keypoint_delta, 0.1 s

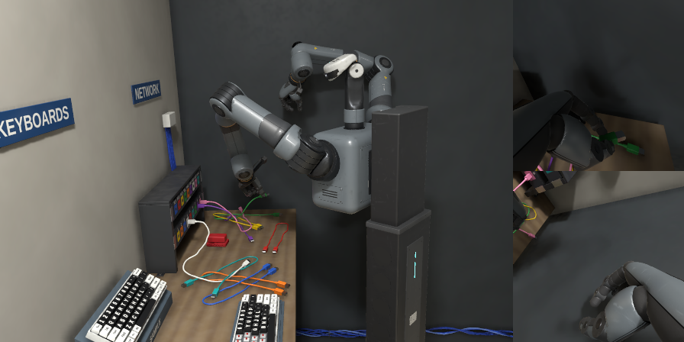R 146 214 1848, 40 74 54, -85 9 51, 9, tips 25 28 124, 25 64 124, 6 44 75, -13 40 67. L -15 560 1787, 49 84 23, 47 -4 -88, 0, tips 25 -37 123, 25 -62 125, 6 -43 75, -13 -40 67. Base. Camera 674, -1 25 97, 100 5 0

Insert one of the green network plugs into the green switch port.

R500500500504500498496501503t500500500i501500500m500500500r500500500 L489492485488500529481500525t502485495i499512496m500500500r500500500 B500500500
